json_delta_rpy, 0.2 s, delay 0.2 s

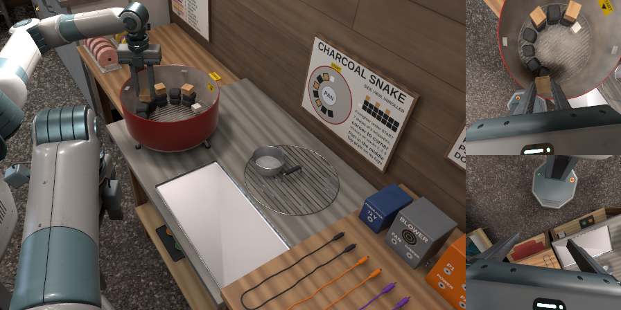R 380 -80 441, 0 0 -100, 0 100 0, 128. L 315 629 267, 0 -2 -100, 100 0 0, 37. Base. Camera 578 -454 1034, 3 72 -70, 100 -1 3

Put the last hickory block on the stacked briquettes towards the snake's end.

{"left": {"position": {"x": -11.7, "y": 24.9, "z": -33.3}, "grip": 0.22}}
